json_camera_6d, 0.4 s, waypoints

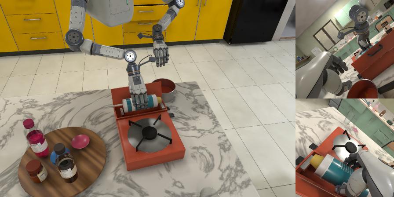R -27 12 1084, 5 74 67, 28 63 -72, 57, tips 15 10 125, 21 82 125, 4 83 125, -12 83 122, -28 78 109. L 57 -187 1204, 4 99 12, -8 -11 99, 28, tips 15 -26 124, 21 -68 125, 4 -69 125, -13 -69 121, -28 -71 109. Camera 845, 2 -75 -66
{"right": {"position": [-0.027, 0.012, 1.084], "rotation": [0.960, -0.223, 0.171, 0.276, 0.633, -0.724], "gripper": 0.057, "thumb": [0.015, 0.010, 0.125], "index": [0.021, 0.082, 0.125], "middle": [0.004, 0.083, 0.125], "ring": [-0.012, 0.083, 0.122], "little": [-0.028, 0.078, 0.109]}, "left": {"position": [0.057, -0.187, 1.204], "rotation": [-0.996, 0.052, -0.077, -0.083, -0.112, 0.990], "gripper": 0.028, "thumb": [0.015, -0.026, 0.124], "index": [0.021, -0.068, 0.125], "middle": [0.004, -0.069, 0.125], "ring": [-0.013, -0.069, 0.121], "little": [-0.028, -0.071, 0.109]}}

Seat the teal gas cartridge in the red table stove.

{"right": {"position": [-0.029, 0.029, 1.098], "rotation": [0.958, -0.217, 0.188, 0.285, 0.631, -0.722], "gripper": 0.043, "thumb": [0.017, 0.057, 0.110], "index": [0.020, 0.055, 0.120], "middle": [0.005, 0.068, 0.122], "ring": [-0.013, 0.075, 0.121], "little": [-0.027, 0.076, 0.109]}, "left": {"position": [0.057, -0.187, 1.203], "rotation": [-0.996, 0.053, -0.075, -0.080, -0.108, 0.991], "gripper": 0.028, "thumb": [0.015, -0.026, 0.124], "index": [0.021, -0.068, 0.125], "middle": [0.004, -0.069, 0.125], "ring": [-0.013, -0.069, 0.121], "little": [-0.028, -0.071, 0.109]}}
